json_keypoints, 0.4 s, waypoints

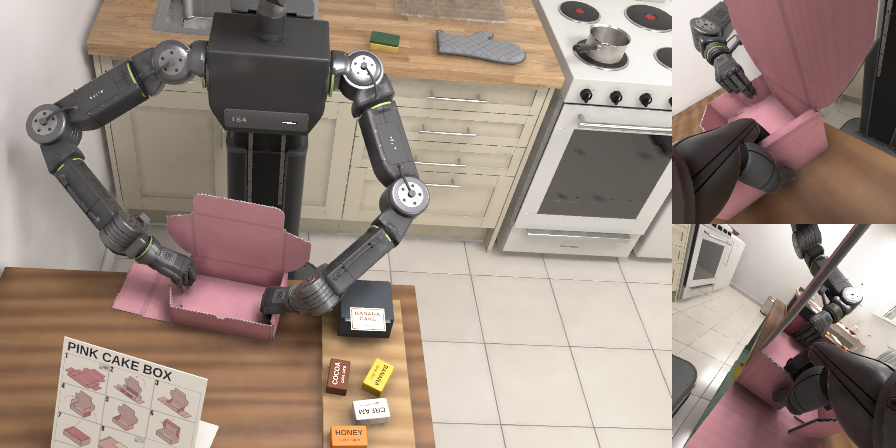R 391 -167 857, -6 19 -98, 23 96 17, 0, tips 12 34 104, 20 43 104, 5 43 106, -9 35 47, -18 35 43. L 440 54 838, -29 10 -95, 28 96 1, 3, tips 11 -32 104, 14 -48 104, 3 -48 104, -11 -48 100, -23 -48 92. Base. Camera 1424 27 2148, -69 9 -72, 2 99 10
{"right": {"points": [398.2, -189.8, 974.7, 388.9, -176.9, 855.3, 393.4, -157.7, 858.7], "thumb": [12.4, 33.7, 103.6], "index": [19.8, 43.0, 104.0], "middle": [5.1, 42.7, 105.5], "ring": [-8.8, 35.2, 47.1], "little": [-18.3, 34.7, 42.8]}, "left": {"points": [474.6, 42.5, 952.0, 443.0, 65.4, 837.9, 436.5, 42.8, 837.6], "thumb": [10.5, -32.3, 103.5], "index": [13.8, -48.5, 103.8], "middle": [2.8, -48.1, 104.2], "ring": [-10.6, -47.6, 100.2], "little": [-22.7, -48.2, 91.8]}, "base": [0.0, 0.0, 0.000]}

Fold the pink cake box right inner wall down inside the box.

{"right": {"points": [398.8, -189.6, 971.8, 389.0, -176.7, 852.5, 393.6, -157.6, 855.9], "thumb": [17.9, 68.7, 81.6], "index": [15.5, 27.5, 95.1], "middle": [3.2, 22.6, 91.5], "ring": [-8.1, 34.5, 47.7], "little": [-17.9, 34.7, 42.7]}, "left": {"points": [490.0, 41.6, 937.0, 440.4, 63.8, 829.6, 435.2, 44.5, 829.9], "thumb": [17.6, -66.2, 82.5], "index": [16.2, -32.3, 96.4], "middle": [3.6, -40.5, 100.7], "ring": [-10.1, -46.8, 101.0], "little": [-23.0, -48.1, 91.8]}, "base": [0.1, -0.1, 0.000]}
